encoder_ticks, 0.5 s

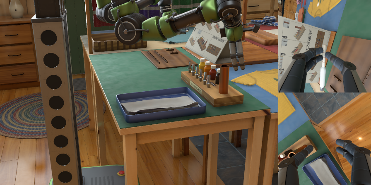R joints 29 15 98 46 -102 93, 563 -381 1017, 22 -1 -98, -36 -93 -7, 59, tips 0 -39 145, 12 37 146, -12 38 146. L joints 28 4 104 15 -106 -15, 550 370 982, 73 -8 -68, -68 -25 -69, 3, tips 0 9 145, 12 -11 146, -12 -10 147. Torso joints 748. Base. Camera 74 -1561 1389, 10 93 -36, 99 -12 -3
2376,2215,3158,2576,892,3103,59,0,-39,145,12,37,146,-12,38,146,2362,2088,3231,2223,837,1874,3,0,9,145,12,-11,146,-12,-10,147,748,0,0,2048

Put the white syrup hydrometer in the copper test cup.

2376,2214,3159,2576,892,3103,59,0,-38,145,12,37,146,-12,37,146,2318,2060,3301,2420,830,2009,0,0,-8,137,12,4,139,-12,6,139,748,0,0,2048
